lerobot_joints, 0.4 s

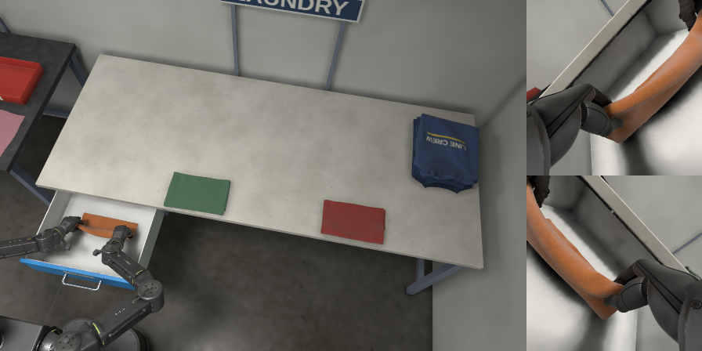R joints 63 39 -93 100 12 -53 80, 574 -102 687, 24 5 -97, 95 17 24, 4, tips 13 30 105, 17 47 106, 3 46 105, -11 40 102, -23 41 92. L joints 57 39 -86 100 12 -55 75, 573 104 687, 24 -4 -97, -96 17 -24, 1, tips 13 -34 103, 17 -48 106, 3 -48 106, -11 -42 103, -23 -42 92. Torso joints 584. Base. Camera 104 -808 2467, 45 7 -89, 19 -98 2
{"right_j1.pos": 63.1, "right_j2.pos": 38.9, "right_j3.pos": -93.2, "right_j4.pos": 99.9, "right_j5.pos": 12.4, "right_j6.pos": -52.9, "right_j7.pos": 79.9, "right_grip.pos": 5, "right_thumb_x.pos": 12.7, "right_thumb_y.pos": 30.0, "right_thumb_z.pos": 104.9, "right_index_x.pos": 17.2, "right_index_y.pos": 46.9, "right_index_z.pos": 106.2, "right_middle_x.pos": 3.1, "right_middle_y.pos": 45.9, "right_middle_z.pos": 104.8, "right_ring_x.pos": -10.8, "right_ring_y.pos": 40.4, "right_ring_z.pos": 102.2, "right_little_x.pos": -22.9, "right_little_y.pos": 41.2, "right_little_z.pos": 91.5, "left_j1.pos": 57.2, "left_j2.pos": 39.0, "left_j3.pos": -85.6, "left_j4.pos": 100.3, "left_j5.pos": 11.9, "left_j6.pos": -54.6, "left_j7.pos": 74.6, "left_grip.pos": 2, "left_thumb_x.pos": 13.0, "left_thumb_y.pos": -34.2, "left_thumb_z.pos": 103.4, "left_index_x.pos": 17.2, "left_index_y.pos": -48.4, "left_index_z.pos": 105.9, "left_middle_x.pos": 2.9, "left_middle_y.pos": -47.6, "left_middle_z.pos": 105.6, "left_ring_x.pos": -10.9, "left_ring_y.pos": -42.0, "left_ring_z.pos": 102.6, "left_little_x.pos": -23.0, "left_little_y.pos": -42.1, "left_little_z.pos": 91.9, "t1.pos": 583.6, "forward.pos": 0.0, "left.pos": 0.0, "turn_left.pos": 0.0}

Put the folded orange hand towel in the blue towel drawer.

{"right_j1.pos": 63.2, "right_j2.pos": 38.1, "right_j3.pos": -94.4, "right_j4.pos": 99.1, "right_j5.pos": 18.6, "right_j6.pos": -53.8, "right_j7.pos": 76.9, "right_grip.pos": 0, "right_thumb_x.pos": 16.7, "right_thumb_y.pos": 63.6, "right_thumb_z.pos": 87.4, "right_index_x.pos": 16.3, "right_index_y.pos": 26.0, "right_index_z.pos": 96.5, "right_middle_x.pos": 3.7, "right_middle_y.pos": 37.9, "right_middle_z.pos": 100.8, "right_ring_x.pos": -10.5, "right_ring_y.pos": 39.9, "right_ring_z.pos": 102.0, "right_little_x.pos": -22.8, "right_little_y.pos": 41.1, "right_little_z.pos": 91.5, "left_j1.pos": 57.4, "left_j2.pos": 38.2, "left_j3.pos": -86.8, "left_j4.pos": 99.3, "left_j5.pos": 18.3, "left_j6.pos": -56.0, "left_j7.pos": 71.6, "left_grip.pos": 0, "left_thumb_x.pos": 17.0, "left_thumb_y.pos": -63.0, "left_thumb_z.pos": 87.4, "left_index_x.pos": 16.5, "left_index_y.pos": -28.6, "left_index_z.pos": 96.8, "left_middle_x.pos": 3.8, "left_middle_y.pos": -38.2, "left_middle_z.pos": 101.1, "left_ring_x.pos": -10.5, "left_ring_y.pos": -41.0, "left_ring_z.pos": 102.3, "left_little_x.pos": -23.0, "left_little_y.pos": -42.1, "left_little_z.pos": 91.9, "t1.pos": 583.6, "forward.pos": 0.0, "left.pos": 0.1, "turn_left.pos": 0.0}
